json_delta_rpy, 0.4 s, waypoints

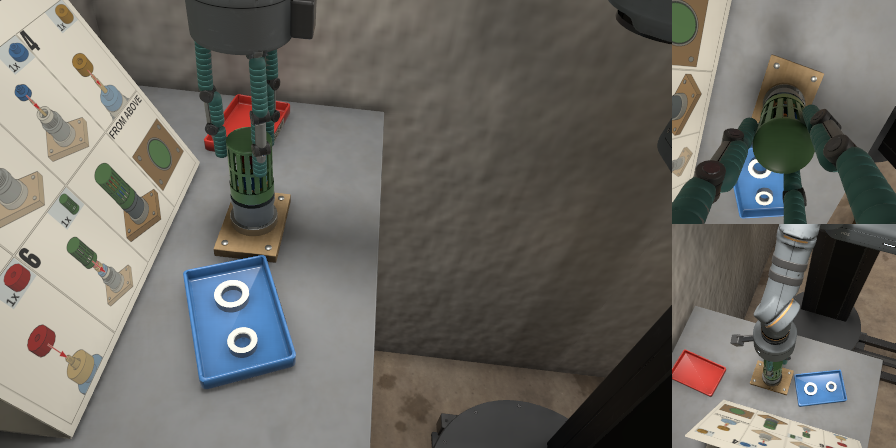R 559 -118 132, 0 0 -100, -47 -88 0, 51. Base. Camera 438 352 485, 2 -71 -70, -99 -9 7

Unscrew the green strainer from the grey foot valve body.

{"arm": {"position": {"x": 0.0, "y": 0.0, "z": -0.2}, "grip": 0.48}, "base": {"forward": 0.0, "left": 0.1, "turn_left": 0.0}}
